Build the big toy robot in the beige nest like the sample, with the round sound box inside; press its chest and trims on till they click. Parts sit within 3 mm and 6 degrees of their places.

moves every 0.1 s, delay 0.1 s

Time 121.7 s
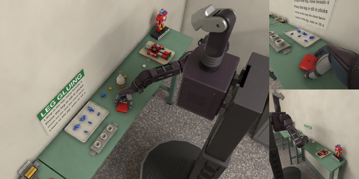C555 R483804440486585449403499525043t513502605i512578606m505537562r492534555l482533550e575758478

hold
Ri500498500
Rt500504500i500496500
Rt500505500i500496500
hold
Rt499499500i500501500
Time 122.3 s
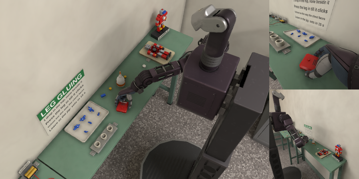C555 R483804440486585449403499525035t513507604i513574605m505537563r492534555l482533550e575758478

Rt500504500i501495500m500500499
Rt501509500i501489500m500500497r500500498l500500498
Rt501514499i501486499l501500498
Rm500500497r500500497
Rt500515499i500486499m500500497l501500498
Rr500500498
Rm500500497r500500498l500500498
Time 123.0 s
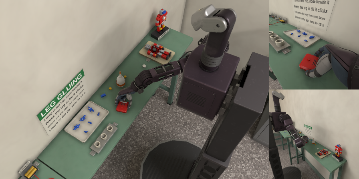C555 R483804440486585449403499525033t513508605i512572605m505537558r492534552l483533547e575758478

Rr500500498l500500498
hold
R500497499i502486499m500500498r500500498l500501498
R500492499
R502484504500502500500
R505477511500507500500m500501498r500501499l500501499
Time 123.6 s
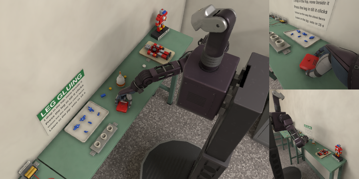C555 R483802440486585449403499525033t512508605i513572605m505537555r492534549l482534544e576758479

R511474520500512500500
R515477528500517500500
R518483533500519500500
R518487535501520500500r500501499
R519490535501521500500e528495498
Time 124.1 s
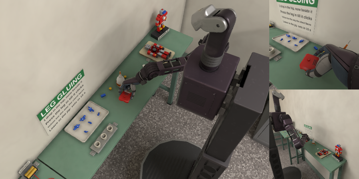C555 R489792453474585454412499548034t512508605i513572605m505538553r492535548l482535543e588757479

R518492535500521500500e525496497
R518494535500520500500
R518495535500520500500
R518496534501521500500
R518496535501521500500
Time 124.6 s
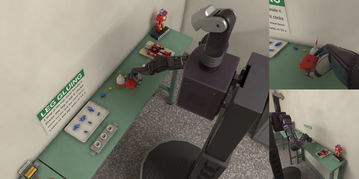C555 R497788471460585465433499575034t512508605i513572605m505538553r492535547l482535543e599755476

R518497535501521499500
R517498535500521499500
R517499535500521500500e509501491
R517499535500521500500t502515498i500486499r499501499e507501492
R517499534501521500500e505502492
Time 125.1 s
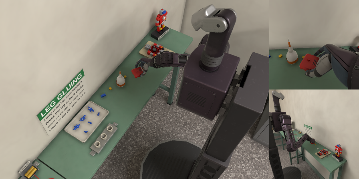C555 R506787489451585481463500593034t512508605i513572605m505538553r492535547l482535543e605755472

R517500534501521499500
R517501534501521499500
R517501535500521500500
R517502535500521500500
R517502535500521500500
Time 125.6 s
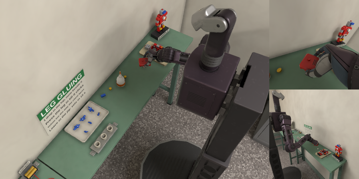C555 R514788507447585499498500600034t513509604i512572605m505538553r491536547l482535543e604758468

R516503535501521499500e491505498
R516504535501521499500e489504500
R516505535501520499500t500514498i502486499e487504501
R517506535500521500500e485505500
R516507533500520500500e484505502
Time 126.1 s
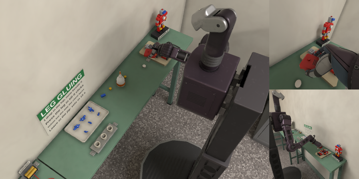C555 R523790525451585517532499595034t513508604i513572605m505538553r491536547l482535543e599760467

R513508529500518500500
R510508522501514499500
R507506515501509500500
R504504508500505500500
R502502503
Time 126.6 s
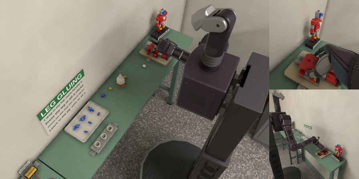C555 R529793537456585528553499585034t513508604i513572605m505538553r491536547l482535543e593762468

hold
hold
hold
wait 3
R499500500501501499500
hold
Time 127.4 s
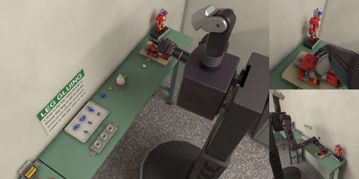C555 R529794537457585529554499584034t513508604i513572605m505538553r491536547l482535543e593762468

R498502500500502499500
R498504500
R499505500500501499500
R500506500
R500506499
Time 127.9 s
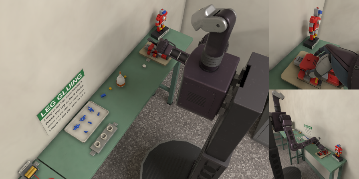C555 R529796538459586530556498583034t513508604i513572605m505538553r491536547l482535543e591762468

R499505499
R499503499
hold
hold
hold
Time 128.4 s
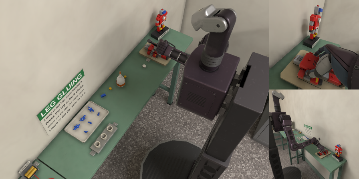C555 R528797538459586530556498583034t513508604i513572605m505538553r491536547l482535543e591763467

hold
R499500499500501499500
R499500499498501497500
R498501499497501495500
R499501500496500494500
R499501500496500494500
R500500500501500501500
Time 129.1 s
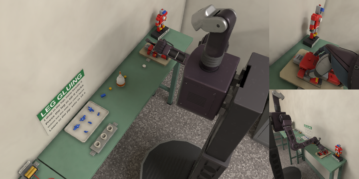C555 R528797537465590526556498583034t513508604i513572605m505538553r491536547l482535543e588762469

hold
R500500499
hold
hold
hold
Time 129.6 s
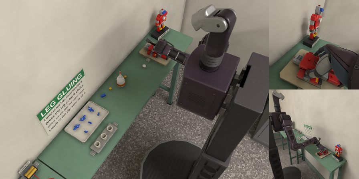C555 R528797538463588528557497582034t513508604i513572605m505538553r491536547l482535543e589763468

hold
R500499498500500499500e498501497
Re497502496
R500499498500500499500
R499499500499500498500
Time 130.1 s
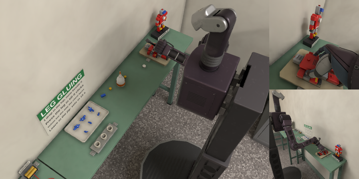C555 R528797537463589528556497582034t513508604i513572605m505538553r491536547l482535543e588763467

R499499500497500495500
R498498502496500493500e482503499
R497497503495500492500e466510483
R498500500495500492500e459513474
hold
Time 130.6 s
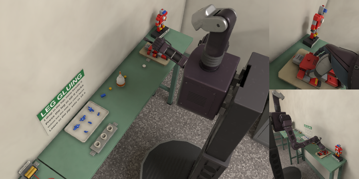C555 R528797538473594522556497583034t513508604i513572605m505538553r491536547l482535543e577766463

hold
hold
R500500499500500500500
hold
hold
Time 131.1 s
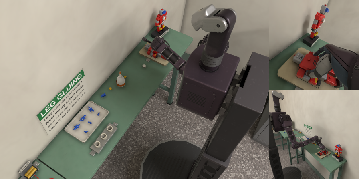C555 R528797537475594521556497583034t513508604i513572605m505538553r491536547l482535543e575766461

hold
hold
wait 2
R500499500501500501500
R501500500501500504500
R501500500503500506500
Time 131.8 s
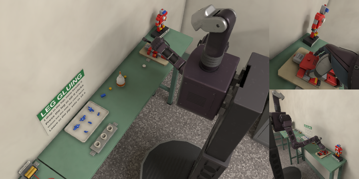C555 R528797538473594521556497583034t513508604i513572605m505538553r491536547l482535543e576767461

R501500499505500508500
R501500498506500508500
R502500498505500508500
R501501498504500505500
hold
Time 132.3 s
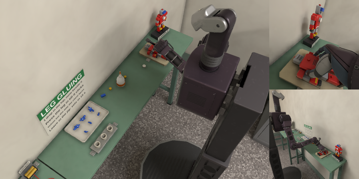C555 R529797537462588528556498583034t513508604i513572605m505538553r491536547l482535543e580768456

hold
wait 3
Rt501511500i500490500
Rt500504500i500497500
Rt500499500i500501500
Rt499497500i500503500
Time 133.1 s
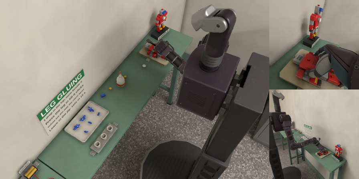C555 R529797537461588529556498583034t514508604i513573605m505538553r491536547l482535543e580768456

Rt499495500i500504500
Rt499492500i500506500m500499504r500499504l500500501
Rt498492500i500502500m500500505r500499503l500498505
Rt498493500m500500505r500498506
R499500500m500500505r500500503l500500502
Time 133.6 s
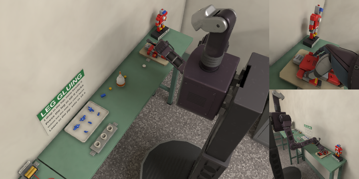C555 R529797537461588529556498583045t514500604i513578605m505537557r491535550l481533546e580768456

R499496500m500499504r500501503l501500501
R500491500t500502500m500499503r500500502l501500502
R501487500m500500502r500500502
R502487501t501503500
R503491505502500499500t500502500r500499501l500500501
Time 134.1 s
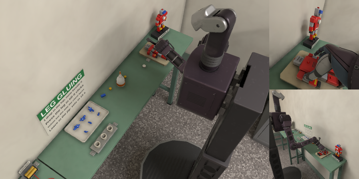C555 R529794538462588529556498583045t512500604i513578605m505537562r491535554l482533549e580768457

R506496510504500498500
R509499513505500497500
R511499515505500496500
R510499513504501497500
R508500511504500497500
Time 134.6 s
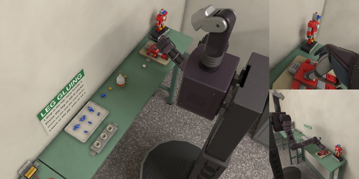C555 R533793544465587534556490582044t513501604i513578605m505537562r491534555l482533550e581767459

R505501506
R502503502
R500505499
R499506499
R499508499
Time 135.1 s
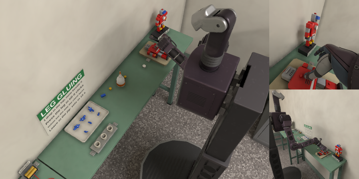C555 R534794546467587537556487582043t513501604i513578605m505537562r491534555l482533550e582767460

R499511499
R499514500t499500500
R498517500
R497518501t496499500
R497518501t494500500
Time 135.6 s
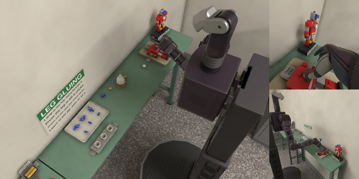C555 R535795545465586536556488582043t517501604i513578605m505537562r491534555l482533550e582766460

Rt493499501
Rt492499501
R496516501501502497500t491499501
Rt490499500
Rt489499499
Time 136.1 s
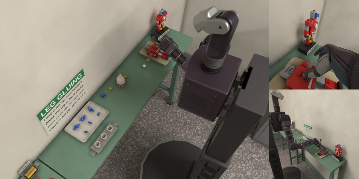C555 R536795545464586536555489583043t518502605i513578605m505537562r491534555l482533550e583767460

Rt488498499
Rt487498499
R496514501t487498499
R496508501t486498499
R496499499501500497500
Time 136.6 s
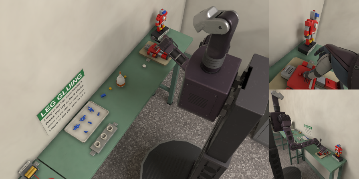C555 R535795546464586535556489582043t516502604i513578605m505537562r491534555l482533550e582767460

R496488496501499497500t487498498e504499500
R493482485501495499500t497511500i500488500
R489482471501489501500t505511501
R484489458499483503500t508511501i500489500
R481497452497480504500t505507500
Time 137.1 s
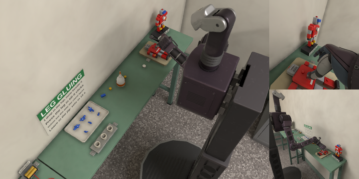C555 R531789539461587532547489587029t510511605i513567605m505537562r491534555l482533550e587767456

R479504451496479504500t502497500e525499483
R478509451495479504500t501502500i501492499m500500499r500500499l501500499e525497486
R480514453495480504500t500499500i500498500m500499500r500500501l501500500
R482519457496482503500t500507499i500494499m500500499r500500499
R486520467497486502500t499502500i499502500m500500501r500500501
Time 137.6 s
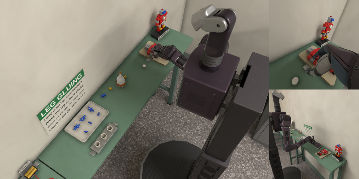C555 R522792515448585510516498599022t513514605i513561605m505536562r491534555l482533550e597766448

R491517480498491501500t500502500
R495512491498495501500
R498507496
Ri500501500
hold
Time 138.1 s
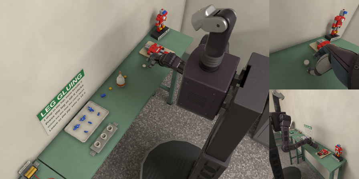C555 R518799508446584502505501600020t513516604i513562605m505537563r491534556l482533550e599766447

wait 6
R499500500
hold
hold
hold
R496500501
R492501503501500500500
R486505505
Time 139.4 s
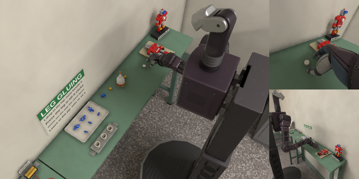C555 R517799508446584502505501600021t513516604i513563605m505537563r491534556l482533550e598766447

R483508507501499500500
R487511505
R493512503
R498510500t500505499i500496499m500500499r500500499
R499507499t500502500i500498500m500500499r501500500
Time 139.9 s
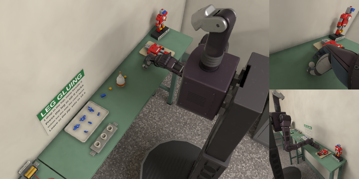C555 R512804511446584502504500600019t513517604i513562605m505537562r491534556l482533550e593767449

Rt500504500i500497500r500500499
Rt500499501i500502501m500500501r500500501
Rt500499500i500500501m500500501r499500500
Rt500504500i500496500
Rt500506500i500494500
Rt500505500i500494500
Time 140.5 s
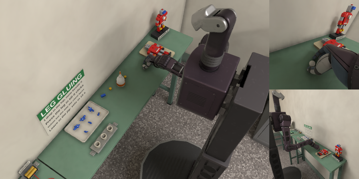C555 R512804510446584502504500600014t513521605i513559606m505536562r491534555l482533550e592767448

Rt500504500i500495500
Rt499504500i500494500r501500500
Rt499504500i500494500
Rt500503499i500495499
Rt501508497i501492497m500500497r500500498l500500498
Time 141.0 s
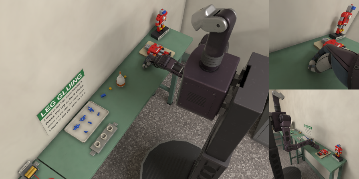C555 R512804510446584502504500600008t512525605i513553606m505537563r492534556l482533550e592767448

hold
Rt501511497i501491497r500500497l500500498
Rt501510498m500500497l500500498
Rt501509498r500500498
hold
